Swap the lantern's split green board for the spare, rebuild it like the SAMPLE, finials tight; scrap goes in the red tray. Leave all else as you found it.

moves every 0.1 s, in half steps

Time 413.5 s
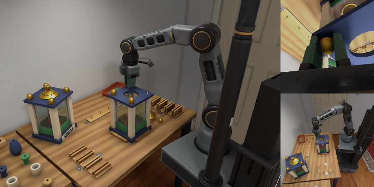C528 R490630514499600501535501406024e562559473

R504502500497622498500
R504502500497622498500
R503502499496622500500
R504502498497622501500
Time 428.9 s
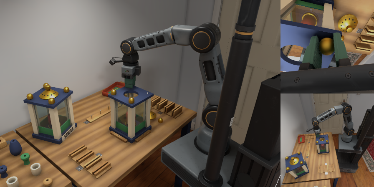C528 R491631514500600501529499596024e562559473

R500500500500500500510
R500500500500500500509
hold
hold
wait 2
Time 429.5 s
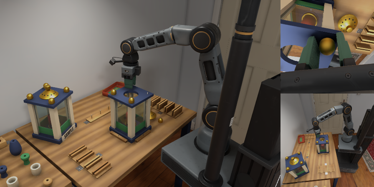C528 R491631514500600501529500596033e562559473

R502498501500492500500
R502498501500450500500
R500500500500404500500
R500500500500382500500
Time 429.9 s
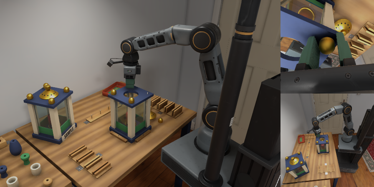C528 R491631514500600500494500600033e562559473

R500500500500380500500
R500500500500380500500
R500500500500378500500
R500500500501378503500
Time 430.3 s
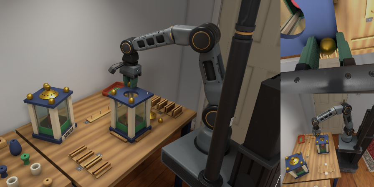C528 R491631514500600500418500558033e561559473

R500500500501378503500
R500500500500378500500
R500500500501380498500
R500500500502380501500
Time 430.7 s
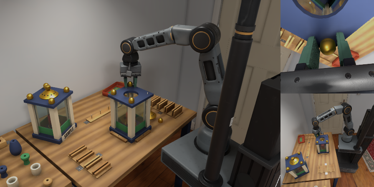C528 R491631514500600500404500473033e562559473

R500500500502378501500
R500500500500378500500
R500500500500380500500
R500500500500380500500
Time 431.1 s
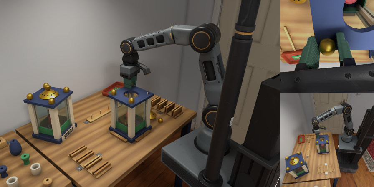C528 R491631514500600500461500408033e562559473

R500500500502378501500
R500500500502378501500
R502498501500380500500
R502500501500380500500
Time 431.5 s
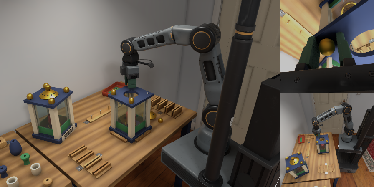C528 R491631514500600500548500412033e562559473

R500500500502378501500
R500500500502378501500
R500500500500380500500
R500500500500380500500
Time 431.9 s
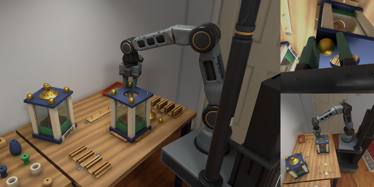C528 R491631514500600500598500482033e562559473

R500500500502380501500
R500500500502378501500
R500500500500386500467
R500500500500428500500
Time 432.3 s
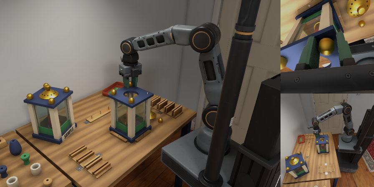C528 R491631514500600500577500564033e562559473

hold
hold
R500500500500500500500
hold
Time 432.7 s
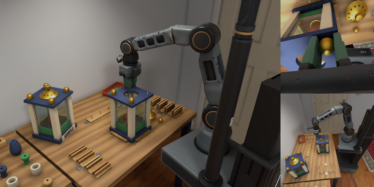C528 R491631514500600500569500572025e562559473

R502500501500508500500
R502500501500550500500
R502500501498594499500
R502500501498618499500
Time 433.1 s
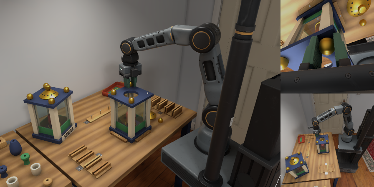C528 R491631514500600500589500545025e562559473

R502500501500622500500
R502500501500622500500
R502500501498622499500
R503500502498624499500
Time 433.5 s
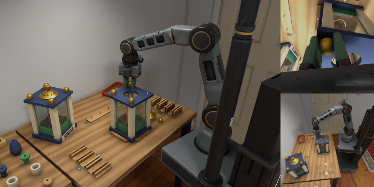C528 R490631514500600500591500459025e561559473

R503500502498624499500
R504500500498622499500
R504500500498622499500
R504500500499622497500
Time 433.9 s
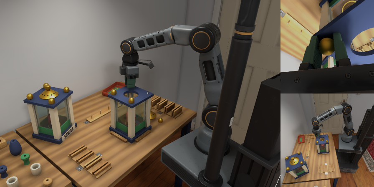C528 R490631514499600500525500403025e562559473

R504500500499622497500
R504500500498624499500
R503500499498624499500
R503500499498622499500
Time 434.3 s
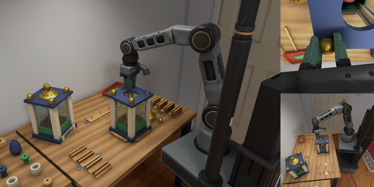C528 R490631514500600501440500420024e562559473

R503498499498622499500
R503500499498622499500
R503500499497622501500
R503498499497624501500
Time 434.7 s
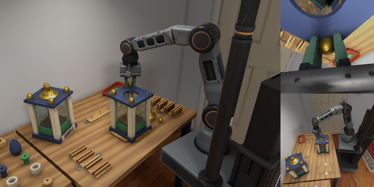C528 R491631514500600501400500496024e561559473

R503498499498624499500
R503498499498622499500
R503498499498622499500
R503498499498622499500
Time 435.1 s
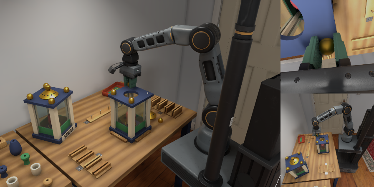C528 R491631514500600500435500576024e562559473

R503498499498622499500
R503498499498624499500
R503500499498616499500
R503498499498572499500
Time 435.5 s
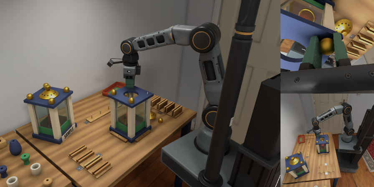C528 R491631514499600501517500599024e562559473

R503498499498528499500
hold
hold
R502498501498500499510
R502498501498500499509
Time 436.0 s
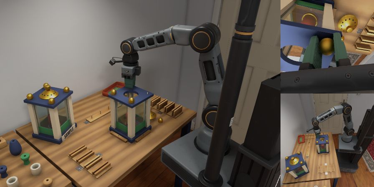C528 R491631514500600500529500596024e562559473

hold
R502498501500500500500
hold
R501500498
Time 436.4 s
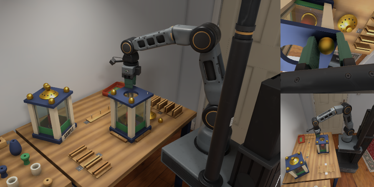C528 R491631514500600500529500596033e562559473

R498500499500492500500
R500500500500450500500
R500500500500406500500
R500500500500384500500
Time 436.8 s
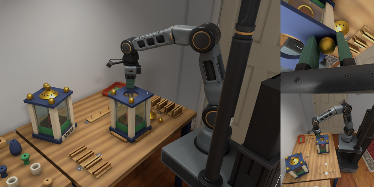C528 R491631514500600500483500599033e562559473

R500500500500378500500
R500500500500378500500
R500500500502378501500
R500500500501380503500
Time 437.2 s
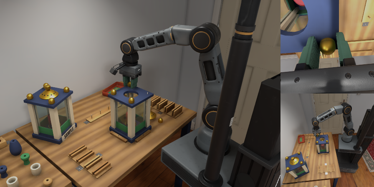C528 R491631514500600500412500548033e562559473

R500500500500380500500
R502500501500380500500
R500500500500378500500
R500500500502378501500
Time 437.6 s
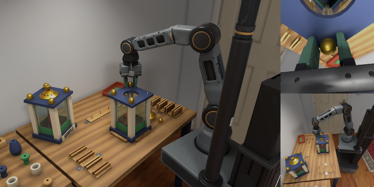C528 R491631514500600500408500462033e562559473

R500500500502378501500
R500500500500380500500
R500500500500380500500
R500500500500380500500
